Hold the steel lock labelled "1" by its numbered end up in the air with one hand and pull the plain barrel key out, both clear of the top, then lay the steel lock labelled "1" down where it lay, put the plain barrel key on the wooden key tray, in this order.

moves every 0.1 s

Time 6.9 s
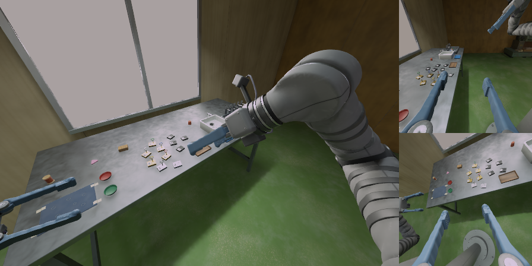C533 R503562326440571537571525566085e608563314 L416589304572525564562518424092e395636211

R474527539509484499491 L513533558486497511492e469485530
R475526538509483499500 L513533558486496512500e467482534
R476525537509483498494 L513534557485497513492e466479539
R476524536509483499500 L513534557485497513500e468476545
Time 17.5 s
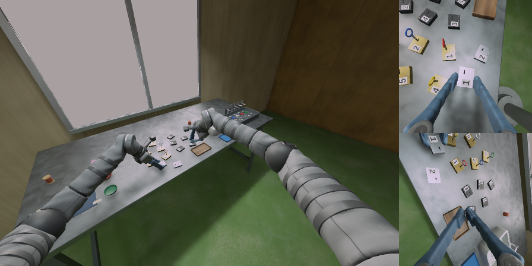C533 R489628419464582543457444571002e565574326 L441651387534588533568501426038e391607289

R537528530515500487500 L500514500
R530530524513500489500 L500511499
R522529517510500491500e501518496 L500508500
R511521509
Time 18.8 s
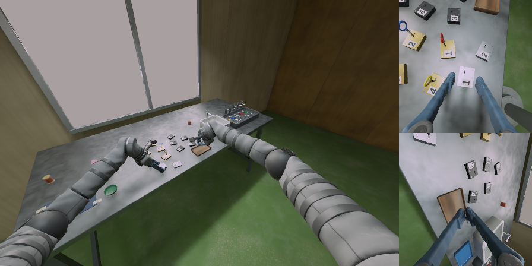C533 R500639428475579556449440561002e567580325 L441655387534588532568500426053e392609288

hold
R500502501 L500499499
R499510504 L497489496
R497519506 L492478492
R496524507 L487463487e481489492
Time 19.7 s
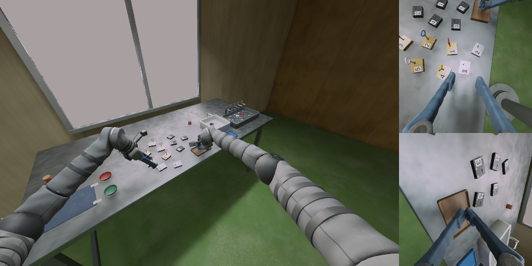C533 R499650430474579556449440561002e559585324 L435634379534588533568501427053e382602285

R499510500 L490463483
R500506501 L492472487
L494477490
L497486494
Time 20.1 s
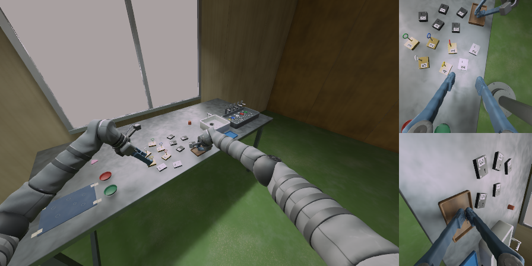C533 R499652431474579556449440561002e557586323 L432624374534588532568501426053e377596283

hold
L500499499
hold
hold
R500500500500500500510
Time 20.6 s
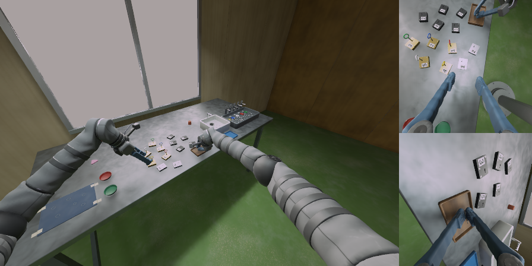C533 R499652431475579556449440561002e557586323 L432624374534588532568500426053e376595283

hold
hold
hold
R500499499500500500506
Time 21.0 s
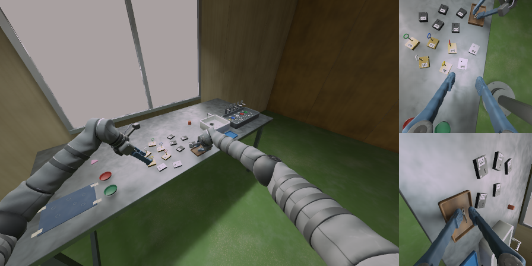C533 R499652431475579556449440561021e557586323 L432624374534588532568500426053e376595283

R501495497
R503489495500500500513
R505481491
R507475487500500500512
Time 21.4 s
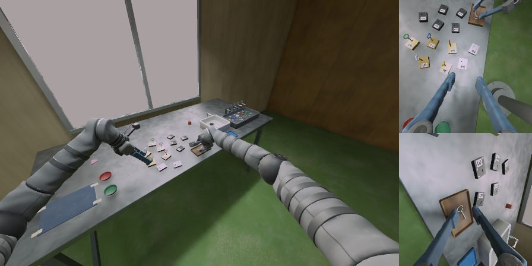C533 R499648428475578557449439561040e562585324 L432624374534588532568500426053e376596283

R509467480
R512460476500500500513
R514454472
R515454471
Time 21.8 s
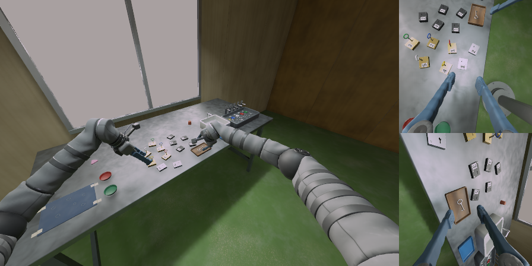C533 R503636422475578557449439561060e577579324 L432624374534588532568500426053e376596283

R514458473
R512465477
R508478485
R504489493
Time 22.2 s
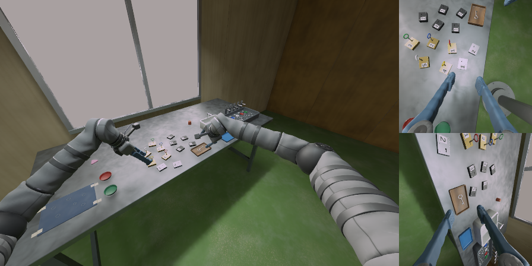C533 R508623413475578557449439561060e588572323 L432624374534588532568500426053e376596283

hold
hold
hold
hold
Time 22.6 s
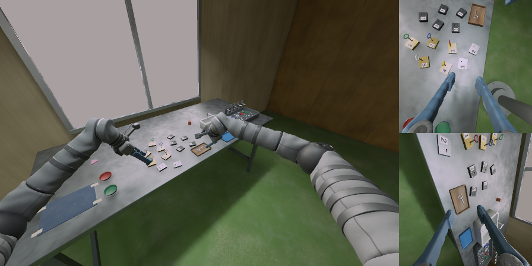C533 R508623413475578557449439561060e588572322 L432624374534588532568500426053e376596283

hold
hold
hold
hold
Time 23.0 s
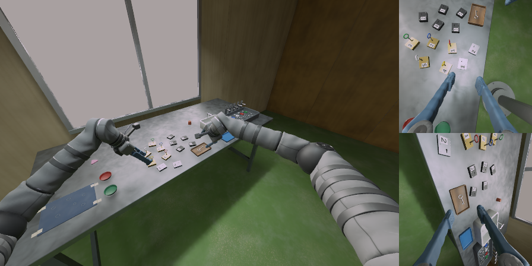C533 R508623413475578557449439561060e588572322 L432624374534588532568500426053e376595283

done
